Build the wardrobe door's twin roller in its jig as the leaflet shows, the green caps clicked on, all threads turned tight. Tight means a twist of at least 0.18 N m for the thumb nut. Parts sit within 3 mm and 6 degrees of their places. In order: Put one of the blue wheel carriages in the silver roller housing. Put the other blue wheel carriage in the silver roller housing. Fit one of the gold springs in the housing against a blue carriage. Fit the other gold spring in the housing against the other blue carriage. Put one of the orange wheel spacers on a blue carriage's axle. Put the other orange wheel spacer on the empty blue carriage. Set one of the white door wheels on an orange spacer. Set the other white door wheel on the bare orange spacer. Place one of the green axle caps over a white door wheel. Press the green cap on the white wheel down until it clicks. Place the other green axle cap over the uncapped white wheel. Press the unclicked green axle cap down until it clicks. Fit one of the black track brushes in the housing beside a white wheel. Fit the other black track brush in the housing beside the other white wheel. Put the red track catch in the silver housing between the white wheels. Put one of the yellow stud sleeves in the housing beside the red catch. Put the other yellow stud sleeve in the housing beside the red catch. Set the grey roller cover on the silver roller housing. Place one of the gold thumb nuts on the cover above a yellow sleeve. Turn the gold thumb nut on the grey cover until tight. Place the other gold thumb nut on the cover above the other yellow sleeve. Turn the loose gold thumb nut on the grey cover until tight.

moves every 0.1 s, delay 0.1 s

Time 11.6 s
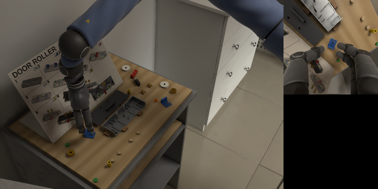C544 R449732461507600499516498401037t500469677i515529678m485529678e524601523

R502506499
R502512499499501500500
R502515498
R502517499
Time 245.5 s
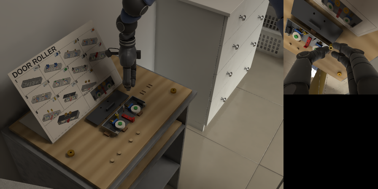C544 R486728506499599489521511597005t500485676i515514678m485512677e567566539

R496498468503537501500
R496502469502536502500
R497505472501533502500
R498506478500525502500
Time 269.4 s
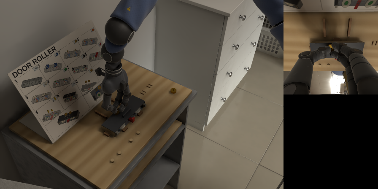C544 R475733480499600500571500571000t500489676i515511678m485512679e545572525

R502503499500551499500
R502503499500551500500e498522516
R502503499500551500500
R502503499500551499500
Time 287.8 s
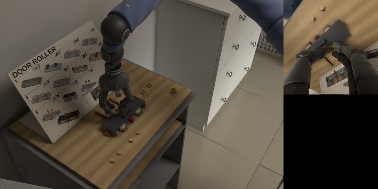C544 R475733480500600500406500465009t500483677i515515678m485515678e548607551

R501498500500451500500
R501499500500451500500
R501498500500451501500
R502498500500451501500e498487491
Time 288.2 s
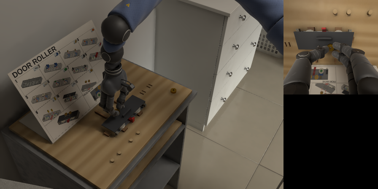C544 R475733480500600500454500411009t500483677i515515678m485515678e548601548

R501498499500451500500
R501498500500451500500
R501498500500452501500
R502498500500451501500
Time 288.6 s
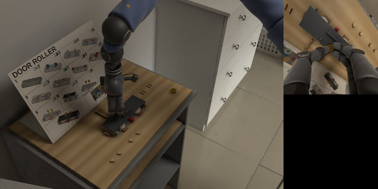C544 R475733480500600500524500403009t500483677i515515678m485515678e547594544

R502498500500451500500e496485488
R501498500500451500500
R501498499500451501500
R501499500500451501500
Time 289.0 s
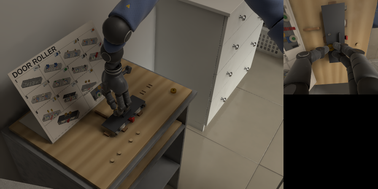C544 R475733480500600500583500443009t500483677i515515678m485515678e547587539

R502498500500450500500
R502498500500449500500e496485485
R501498499500449501500
R502499500500449501500
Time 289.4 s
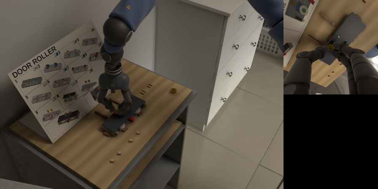C544 R475733480500600500599500515009t500483677i515515678m485515678e546579533

R502499500500449500500
R501498500500449500500e495485482
R501498499500449501500
R502498500500449501500
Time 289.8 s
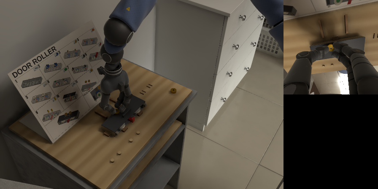C544 R475733480500600501562500579009t500483677i515515678m485515678e545572525

R502498501500449500500
R501498500500449500500
R501498499500449500500e494488479
R501498499499449500500
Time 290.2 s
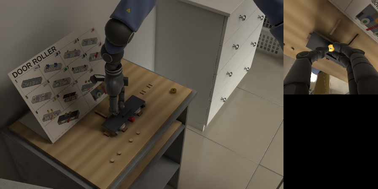C544 R475733480500600501491499600009t500483677i515515678m485515678e543565516

R501498500499449500500
R502498501500449501500
R502499500500454501500e492491478
R501503500500472500500
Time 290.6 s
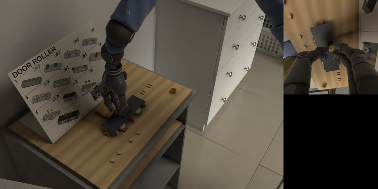C544 R475733480500600500426500568009t500483677i515515678m485515678e542560507

R501506500
R501504500
hold
hold
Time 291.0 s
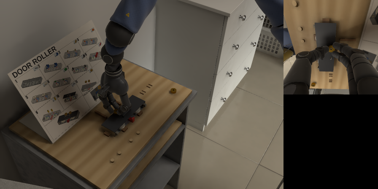C544 R475734480500600500421500561009t500484676i515515678m485515678e541560505

R501501500500522501500i500495500m500495500
R501501500500543500500
R501501500500551500500i500499500m500499500
R501501500500552500500t500504499i500499499m500498499
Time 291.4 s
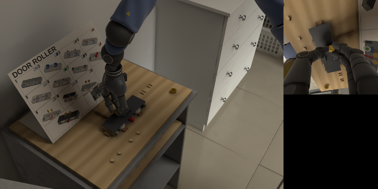C544 R475734480500600500458500591007t500483676i515513678m485513679e542564512

R501501499500552500500t500505498i500499498m500498498e500519523
R501501500500552500500i500498499
R501501500501552500500i500497499
R502501500501553500500m500497499
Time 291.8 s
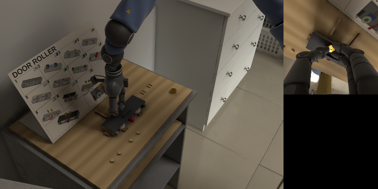C544 R475734480500600500523500597006t500485675i515513677m485513678e543568520

R502501500500552500500
R502500500500552500500e500521518
R502501500500553499500
R502501500500553499500
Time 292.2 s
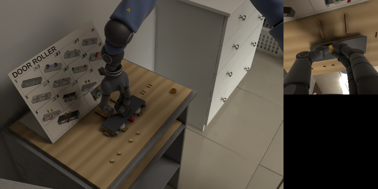C544 R475734480500600500588500547005t500485675i515513677m485513677e545578530

R502500500500552500500
R502500500500552500500e498521514
R503500499500553499500
R502501499500551499500
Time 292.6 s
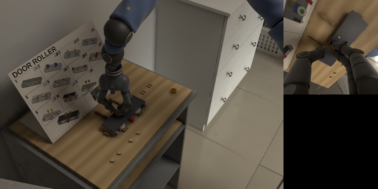C544 R475734480499600500596500473005t500485675i515512677m485512677e546585537

R502501499500550499500
R502501499500550500500
R502500499500551500500t500505499i500497499m500497499e499520511
R502501499500550499500
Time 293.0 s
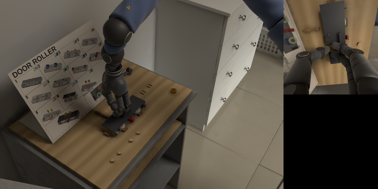C544 R475734480499600500554501416004t500485675i515512677m485512677e547592542

R502501499500550499500t500506498i500496498m500496498
R502501499500550500500t500507497i500495498
R502501499499550500500m500495498e499519509
R501500499499550500500t500508497i500494498m500494498
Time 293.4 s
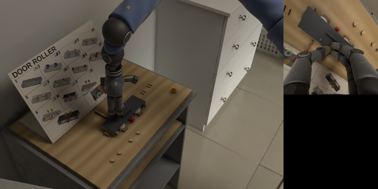C544 R475734481500600500484500401002t500487675i515512677m485511677e547599546

R501501499500550500500
R501501499500551500500
R501501499499550500500
R501501499499550500500
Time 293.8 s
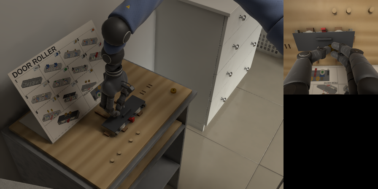C544 R475734480500600501423500436000t500489674i515511677m485511677e547605550

R501501499499550500500e499515505
R501501499500550500500
R501501499500550500500
R501501499499539500500
